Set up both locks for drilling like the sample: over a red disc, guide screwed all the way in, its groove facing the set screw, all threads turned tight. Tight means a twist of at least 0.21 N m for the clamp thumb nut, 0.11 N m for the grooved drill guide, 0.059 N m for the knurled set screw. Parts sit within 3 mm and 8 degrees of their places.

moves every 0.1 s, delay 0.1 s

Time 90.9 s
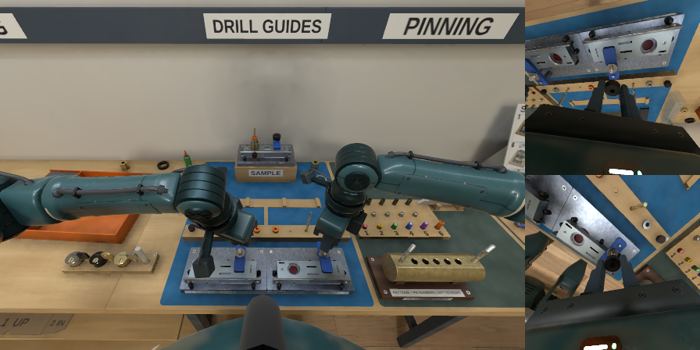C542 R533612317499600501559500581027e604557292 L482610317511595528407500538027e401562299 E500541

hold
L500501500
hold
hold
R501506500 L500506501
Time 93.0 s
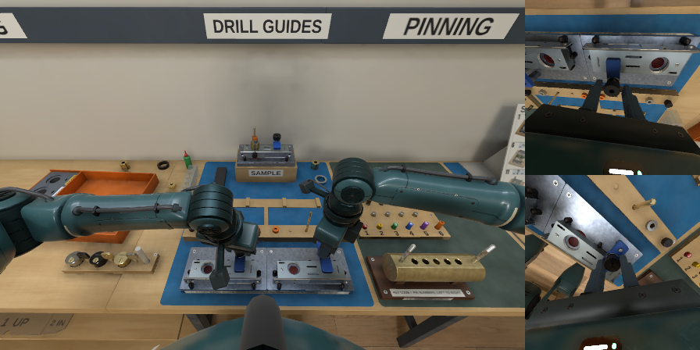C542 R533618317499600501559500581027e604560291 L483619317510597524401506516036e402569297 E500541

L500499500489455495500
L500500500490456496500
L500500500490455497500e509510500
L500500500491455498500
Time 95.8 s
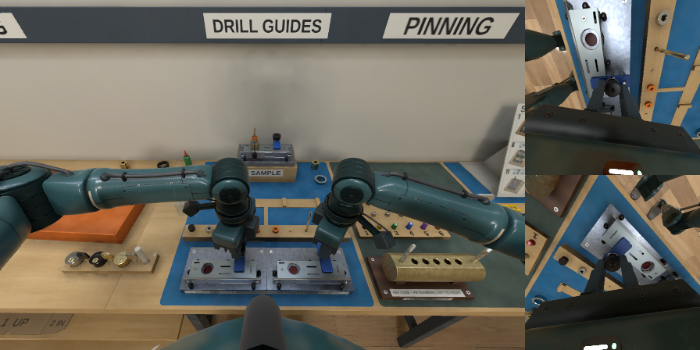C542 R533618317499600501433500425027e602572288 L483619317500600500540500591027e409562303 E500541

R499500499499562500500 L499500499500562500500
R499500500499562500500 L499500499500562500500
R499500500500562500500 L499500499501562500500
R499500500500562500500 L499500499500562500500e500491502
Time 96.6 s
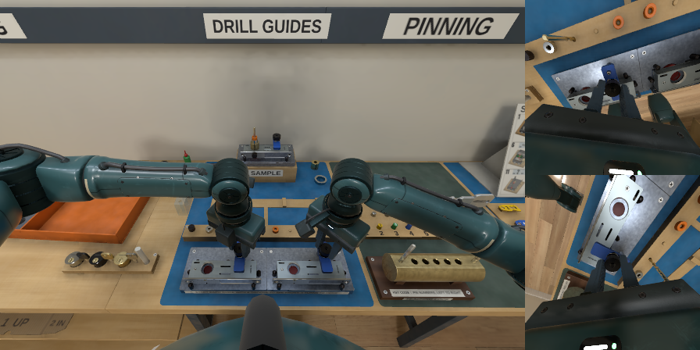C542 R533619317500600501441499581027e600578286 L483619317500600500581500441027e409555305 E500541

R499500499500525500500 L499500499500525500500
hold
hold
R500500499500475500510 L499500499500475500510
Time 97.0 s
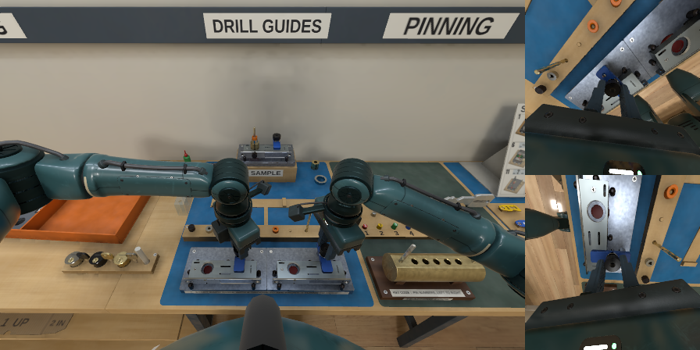C542 R533619317500600501471499596027e599581285 L483619317500600500557500418027e409553305 E500541

R500500499500451500509 L499500499500450500509
R500500499500438500500 L500500500500438500500e500505499
R500500500500438500500 L501500501500438500500
R501501501500439500500 L501500501500438500500
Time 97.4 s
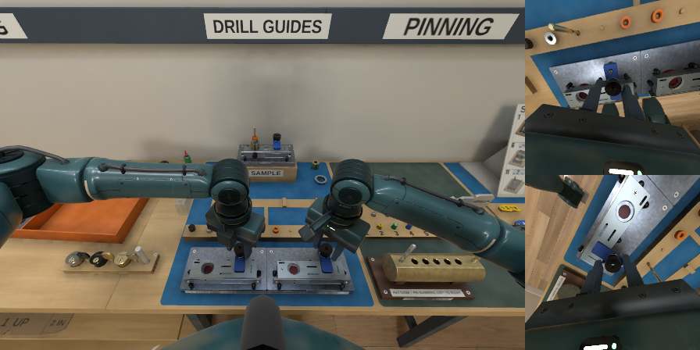C542 R533619316500600501418499557036e600578286 L483620317500600500596500471036e409555305 E500541

R500501500500439500500e504487505 L500500500500438500500
R500500500500438500500 L500500500500438500500
R500499500500438500500 L500500500500438500500
R500500501500438500500 L500500500500438500500e501505499
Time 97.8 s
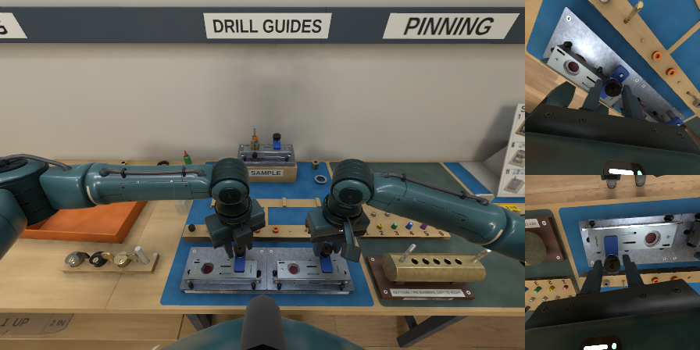C542 R533619316500600501404500472036e602572288 L483619317500600500582500557036e409559304 E500541

R501500500500439500500 L500500500500438500500
R500500500500439500500 L500500500500438500500
R500500500500438500500 L500500500500438500500
R500500500500438500500 L500500500500438500500
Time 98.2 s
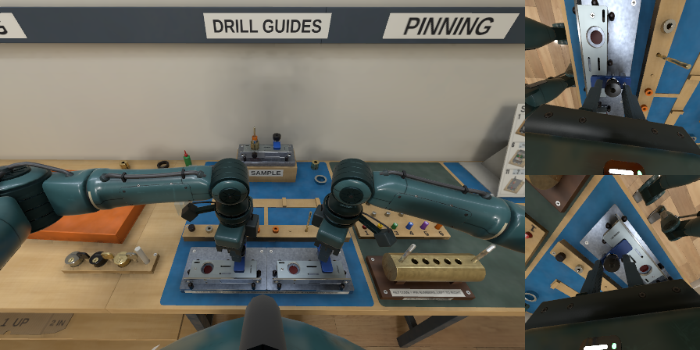C542 R533619316500600500460500408036e603569289 L483619317500600501507499600036e409562303 E500541

R500500500500438500500 L500501500500438500500
R500500500500439500500e502489503 L500500500500438500500e501509497
R500500500500439501500 L500500500500438500500
R500500500500438501500 L500500500500438500500
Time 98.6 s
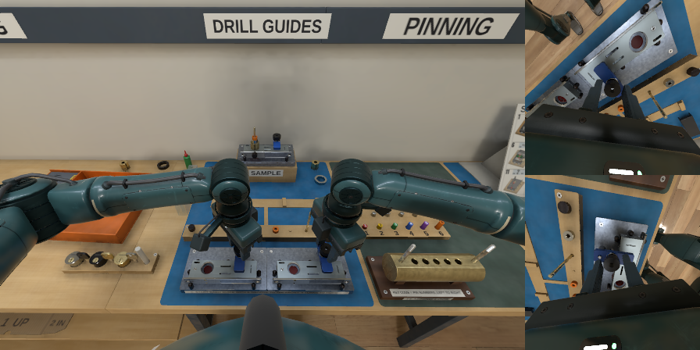C542 R533619316500600500546500411036e603566290 L483619317500600501427500568036e409567302 E500541

R500500500501438500500 L500500500500438500500
R500500500501439500500 L500500500500438500500e501510497
R500500500500439500500 L500500500500438499500
R500500500500438500500 L500500501500438500500
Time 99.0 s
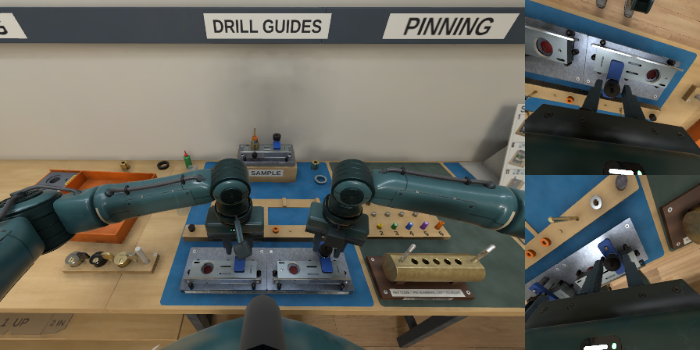C542 R533619316500600501598501479036e604562291 L482619317500600500401500486036e410571300 E500541

R500500501500438500500 L500500500500438500500
R500499500500439500500e501490502 L501500500500438500500e503512495
R500500500500447500481 L501500500500446500481
R500500500500487500500 L500500500500488500500
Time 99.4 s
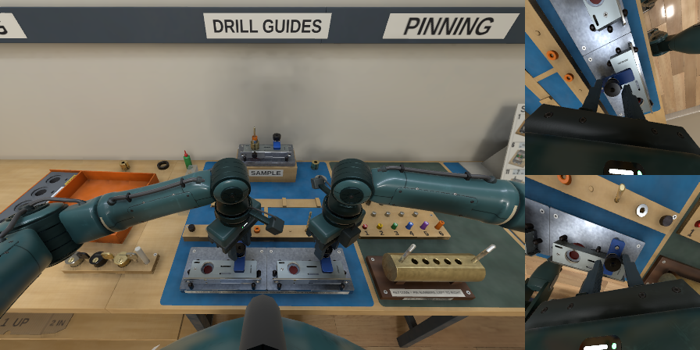C542 R533619316500600500578500562034e604559292 L483619317500600500449500414036e411577298 E500541

R500500500500533500500 L499501500500533500500
R499500499500557501500 L499500500500557500500
R500500499500561501500 L499500500500562500500
R500500499500562500500 L499500500500562500500e496484506
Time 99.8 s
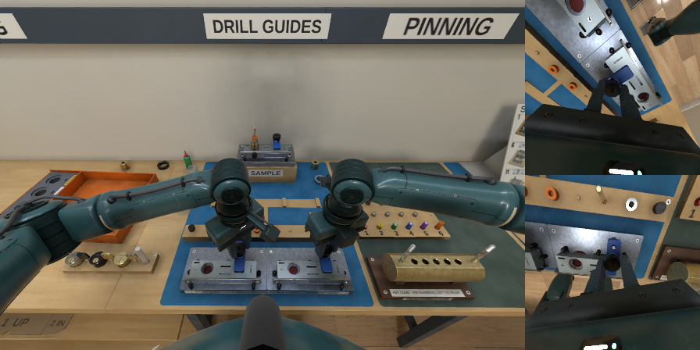C542 R533619317499600501597500523026e604560291 L483620317500600500417500445027e411576299 E500541

R500500499499562500500e499505499 L499500500500562500500
R500500499499562500500 L499500500500562500500
R500500499499562500500 L500500500500562500500
R500500499499562500500 L500500500500562500500
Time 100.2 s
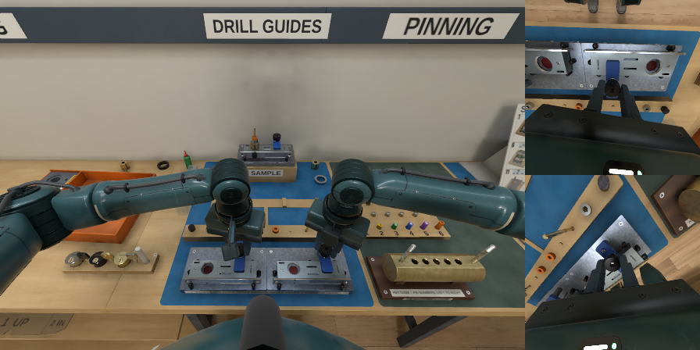C542 R533619317500600501579501439026e604563291 L483619317500600500405500530027e409570301 E500541

R500500499499562500500 L500500500500562500500
R500500499499562500500 L500500500500562500500
R500500499499562500500e499506498 L500500500500562500500e499487504
R500500499499562500500 L500500500500562500500
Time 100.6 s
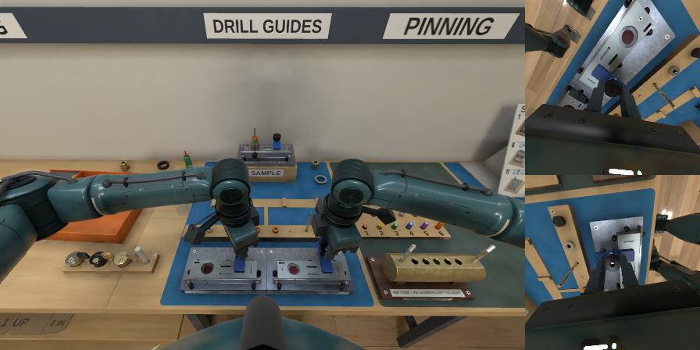C542 R533619317500600501502501400026e603567289 L483620317500600500464500593027e409566302 E500541

R500500499499562500500 L500500500500562500500
R500500499500562500500 L500500500500562500500
R500500499500562500500 L500500500500562500500
R500500499499562501500e499508497 L500501499500562500500
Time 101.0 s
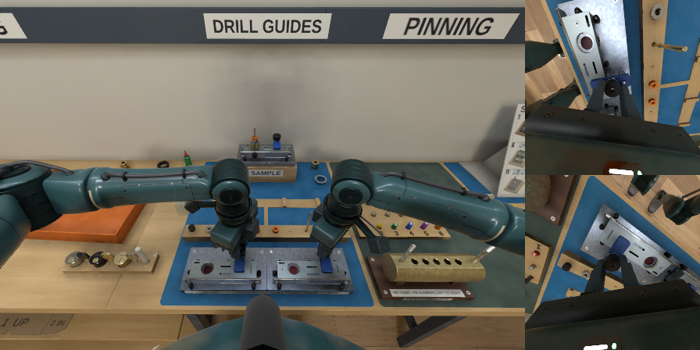C542 R533619317500600501423501436026e602570288 L483620317500600500550500587027e409561303 E500541

R500500499499562501500 L500501499500562500500e501489503
R500500499499562500500 L500501499500562500500
R500500499499562500500 L500501499500562500500
R500500499500562500500 L500501499500563500500
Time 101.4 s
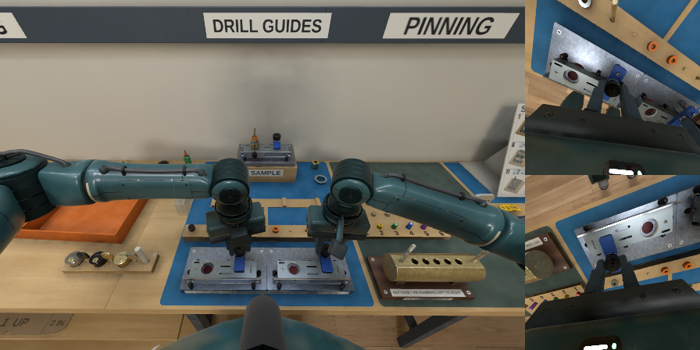C542 R533619317500600501402500519026e602574287 L483619317500600501599500516027e409557304 E500541

R499500499500562500500 L499501499500563500500
R499500499500562500500e497510496 L499501499500562500500
R499500499500558501500 L499501499500558500500
R499500499499538501500 L499501499500537500500
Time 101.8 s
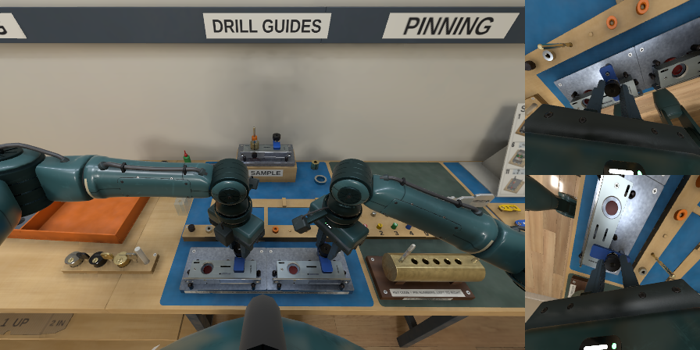C542 R533619317500600501453499588026e600579286 L483620317501600501574500433027e409554305 E500541

L499500499500514501500
R499500499500502500500
L499500499500500500500
hold
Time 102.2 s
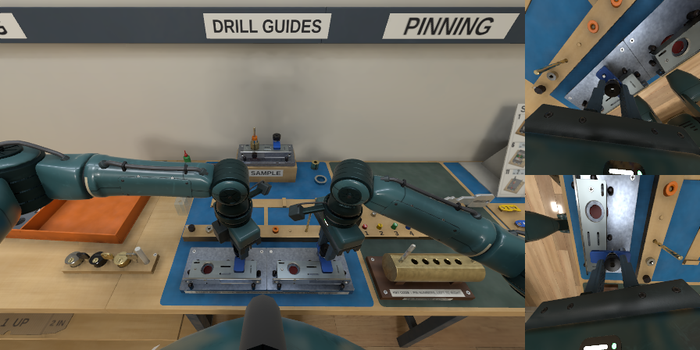C542 R533619317500600501474499597026e599580285 L483620317501600500557500418027e409553305 E500541

hold
R499500499500475500510 L499500499500475500510
R499500499500450500509 L499500499500450500509e499504499
R500500500500439500500 L499500500500438500500
R501500500500438500500 L500500501500437500500
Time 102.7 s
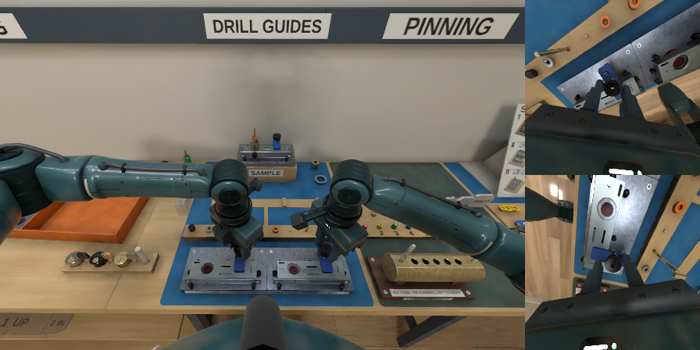C542 R533619317500600501443499582035e600579286 L483620317500600500581500442036e409554305 E500541

R501500501500438500500 L501500501500438500500
R500499500500438500500 L500500500500438500500e501506499
R500500500500438500500 L500500500500438500500
R500500500500438501500 L500500500500437500500
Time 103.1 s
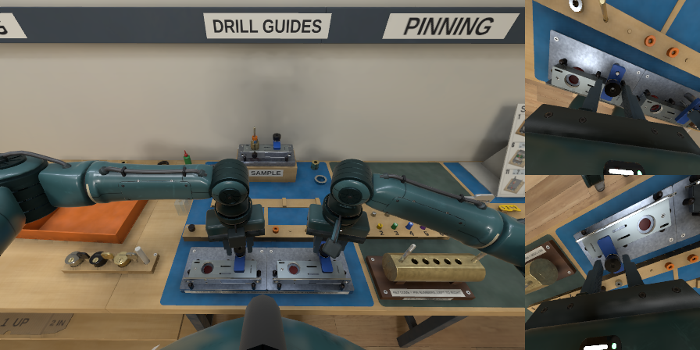C542 R533619316500600500400500508035e602574287 L483620317500600501596499527036e409557304 E500541

R500500500500438500500e503488504 L500500500500437500500
R500500501500438500500 L500500500500438500500
R500500501500438500500 L500500500500439500500
R500500500500438500500 L500500500500438500500e501507498
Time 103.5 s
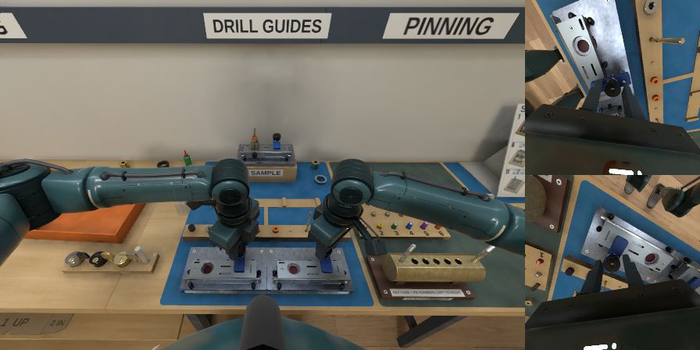C542 R533619317500600500431500428035e603570289 L482619317500600501539499592036e409561303 E500541

R500500500501438500500 L501500500500438500500
R500500500501438500500 L501500500500438500500
R500500500500438500500 L500500500500438500500
R500500500500438500500 L499500500500437500500e500509497
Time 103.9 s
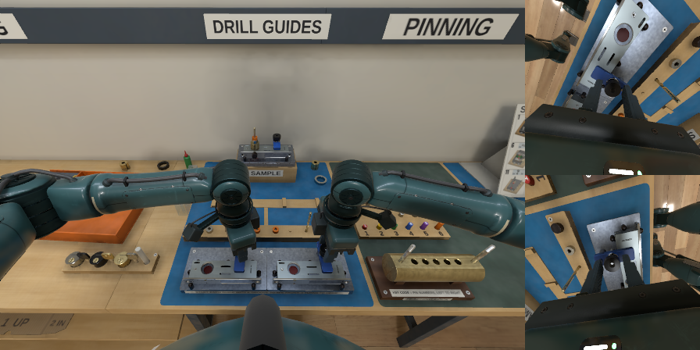C542 R533619317500600501513501401035e603567290 L483620317500600501454499589036e409565302 E500541

R500500500500438500500 L500500500500437499500
R500500500500438500500 L500500500500438499500
R500499500500438500500 L500500500500439500500
R500500500500438500500e501490503 L500500500500438500500
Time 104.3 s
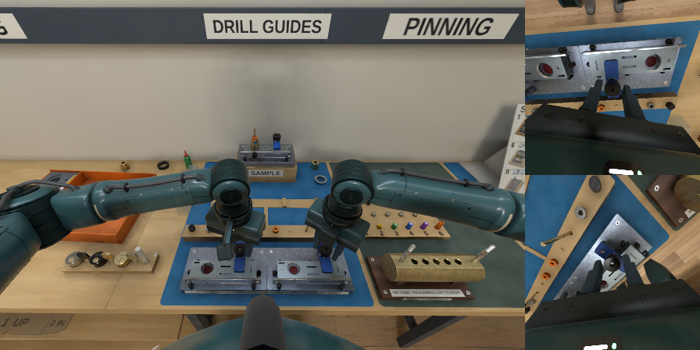C542 R533619317500600501585501448035e603563291 L483620317500600500402500519036e409570301 E500541

R500500500500438500500 L501500500500438500500e503510497
R500500500500438500500 L500500500500438500500
R500500500500438500500 L500500501500438500500
R500500500500446501481 L500501500500446500481
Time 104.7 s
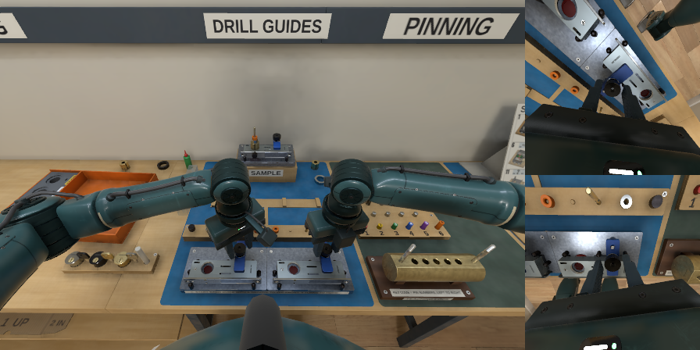C542 R533619317500600500594500534035e604560292 L483619317500600500424500435036e410575299 E500541

R500500500500487501500 L500500500500487500500
R500500500500532500500 L500500500500532500500
R500500500500557500500 L500500500500557500500e496484506
R500500500500562500500 L500500500500562500500
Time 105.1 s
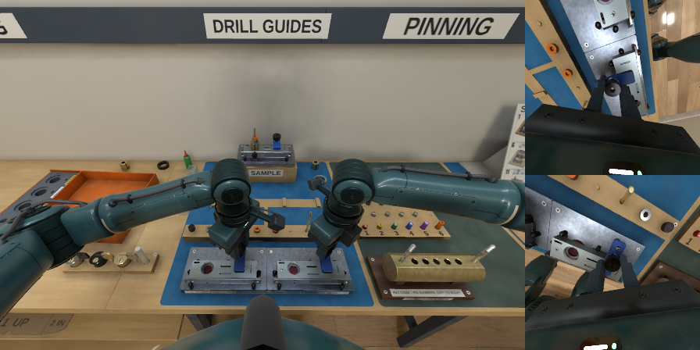C542 R533619317499600500584500554027e604559292 L483620317500600500440500420027e411577298 E500541

R500500500500562500500 L500500500500562500500
R500500500500563500500e499505499 L500500500500563500500
R500500500499562500500 L500500500500563500500
R500500500499562500500 L500500500500562500500
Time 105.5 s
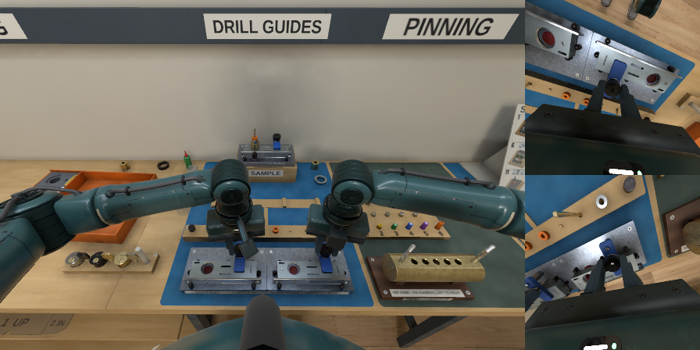C542 R533619317499600501595501468027e604563291 L483620317500600500400500497027e410571300 E500541

R500500499500562500500 L500500500500562500500
R500500499500563500500 L500500499500562500500e498487504
R500500499499563500500 L500500500500563500500
R500500499499562500500e499506499 L500500500500562500500
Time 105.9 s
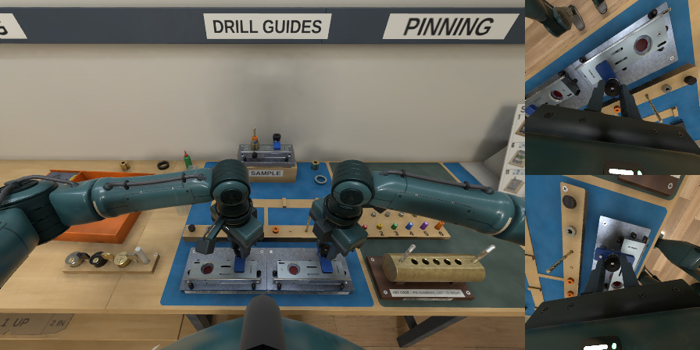C542 R533619317499600501535501406027e603566290 L483620317500600500435500576027e409566302 E500541

R500500499499562500500 L499500500500562500500
R500500499499562500500 L499500500500562500500
R500500499499562500500 L499500500500562500500e500488503
R500500499499562500500 L499500500500562500500
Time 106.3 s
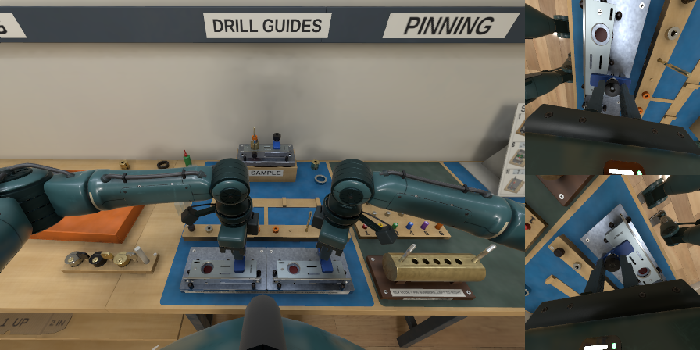C542 R533619317500600501449501414027e603569289 L483619317500600500518500598027e409562303 E500541

R500500499499562500500 L499500500500563500500
R500500499499562501500 L499500500500562500500
R500500499499562501500e498508496 L500500500500562500500
R500500499499562501500 L500500500500562500500
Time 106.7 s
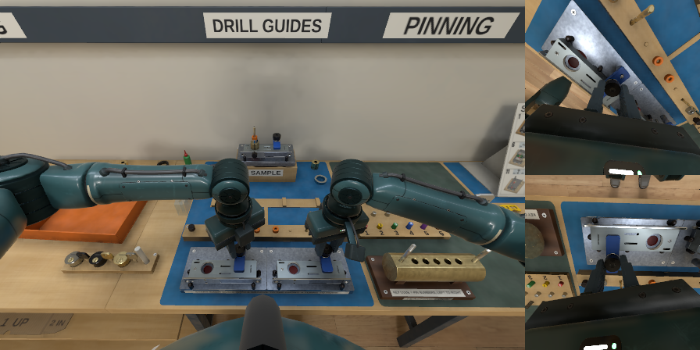C542 R533619317500600501401500486027e602573287 L483620317500600500588500547027e409558304 E500541

R500500499499562500500 L500500500500562500500
R499500499500562500500 L500500500500562500500
R499500499500562500500 L500500500500563500500e500490502
R499500499499558500500 L500500500500558500500
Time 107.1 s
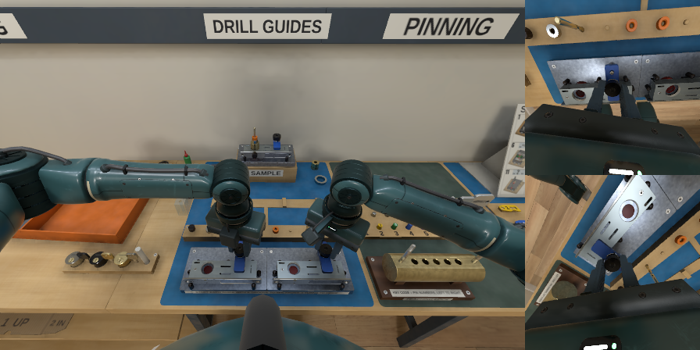C542 R533619317500600501427499568027e600578286 L483620317500600500592500461027e409556305 E500541

R500500499499538501500e499505498 L500500500500537500500
L500500500500515500500
R500500499500502500500
hold
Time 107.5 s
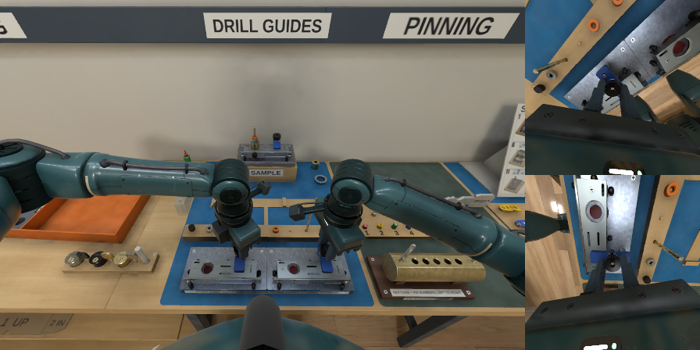C542 R533619317499600501474499597027e600580285 L483620317500600500558500418027e410553305 E500541

hold
R499500499500475500510 L500500500500475500510
R499500499500450500509 L500500500500450500509
R500499500501438500500 L500500500500438500500e498507498
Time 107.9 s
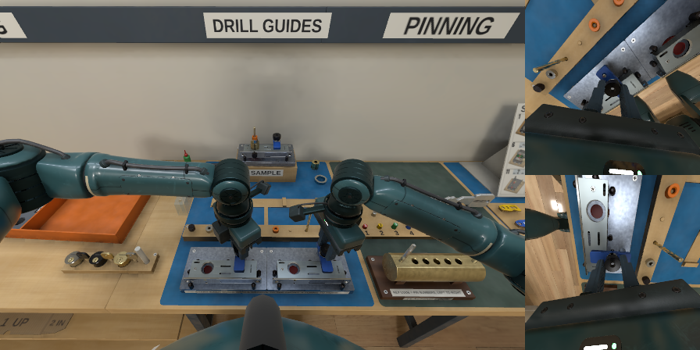C542 R533619317499600500463499593031e600580285 L483620317500600500567500426029e410553305 E500541

R501500501500438500500 L500501500500438500500
R500500500500438500500 L500500500501438500500
R500500500500438500500 L500501500500438500500e500505499
R500499500500438500500 L500500500500438500500
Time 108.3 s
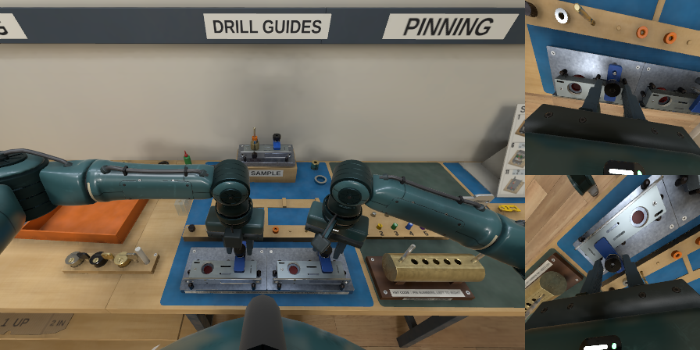C542 R533619317500600500404499529036e601575287 L483620317500600500600500505036e409557304 E500541

R500500500500439500500 L500500501500438500500
R500500500500438500500 L500500500500438500500
R500500500500438500500 L500500500500438500500
R500500501500438501500e503488503 L500500500500438500500
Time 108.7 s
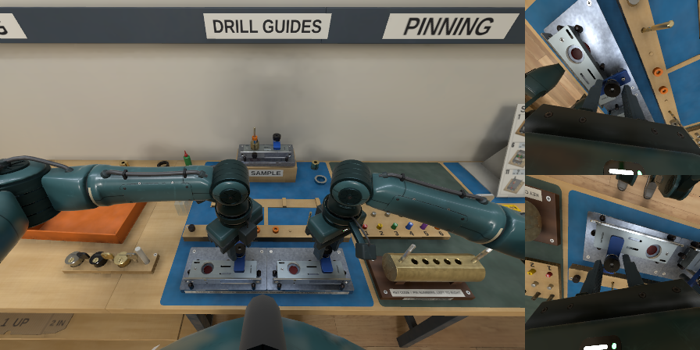C542 R533619316500600500417500444036e602571288 L483620317500600500558500581036e409560304 E500541

R500500500500438501500 L500500500500438500500
R500500500501438500500 L500500500500438500500
R500500500501438500500 L500500500500438500500e501508498
R500500500500438500500 L500500500500438500500
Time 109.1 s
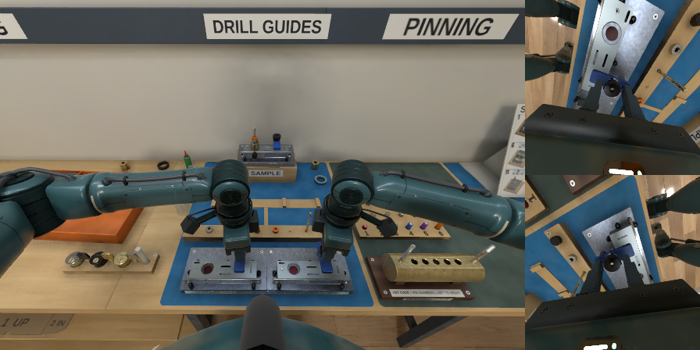C542 R533620317499600500491500400036e603567289 L482620317500600500474500597036e409565302 E500541

R500500500500438500500 L500500500500438500500
R500500500500438500500 L500500500500438500500
R500500500501438500500 L500500500500437500500e501510497
R500500500501439500500 L500500500500438500500
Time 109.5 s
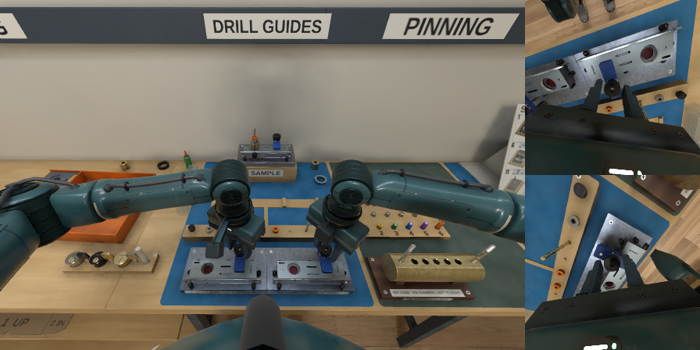C542 R533619316500600500572500431036e603564290 L483620317500600500408500540036e409569301 E500541

R500500500500438500500e501490503 L500500500500438500500
R500499500500438500500 L501500500500439500500
R500499500500438500500 L500500500500438500500
R501500500500438500500 L500500500500437500500e502512495
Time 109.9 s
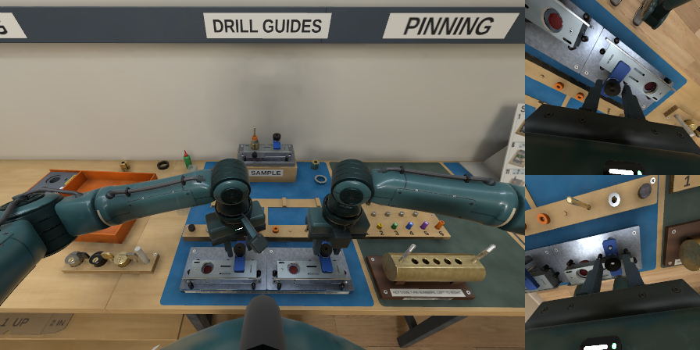C542 R533619317500600501599500512036e604560291 L483620317500600500411500454036e410573300 E500541

R500500501500447500481 L500500500500446500481
R500500500500488500500 L500500500500488500500
R500500500500532500500 L500500500500533500500
R500500499500557500500 L500500500501557500500
